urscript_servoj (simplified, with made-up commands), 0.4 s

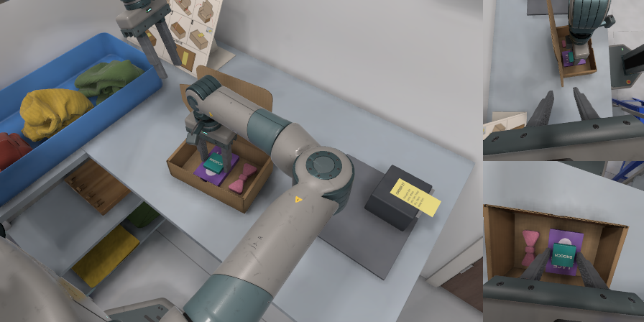R joints 93 11 -95 92 -87 86 -102, 593 33 36, 0 0 -100, -3 100 0, 67. L joints 127 36 -122 82 -46 76 -53, 661 210 252, 0 -31 -95, -100 -3 1, 50. Torso joints 564. Base. Camera 157 -362 828, 49 34 -81, 54 -84 -3
right: servoj([1.6266, 0.1997, -1.6539, 1.5993, -1.5271, 1.4986, -1.7805])
right: rq_move(121)
left: servoj([2.2164, 0.6287, -2.1264, 1.4386, -0.7948, 1.3287, -0.9251])
left: rq_move(155)
set_torso([0.564])
set_base([0.000, 0.000, 0.0000])

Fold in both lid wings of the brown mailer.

right: servoj([1.6765, 0.1998, -1.6367, 1.5947, -1.4776, 1.5252, -1.7872])
left: servoj([2.2167, 0.6293, -2.1267, 1.4401, -0.7952, 1.3278, -0.9247])
set_base([0.000, 0.000, -0.0003])
